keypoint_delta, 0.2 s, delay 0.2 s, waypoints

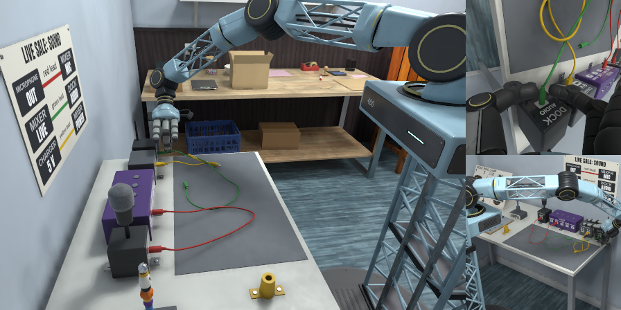R -222 530 993, 11 75 -65, 13 -66 -74, 16, tips 0 -21 157, 30 124 157, 0 18 160, -30 124 158. Base. Camera 572, 1 48 88, 100 -3 0

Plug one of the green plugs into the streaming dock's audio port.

R505495505501497497499503503i500500500m500500500r500501500 B500500500
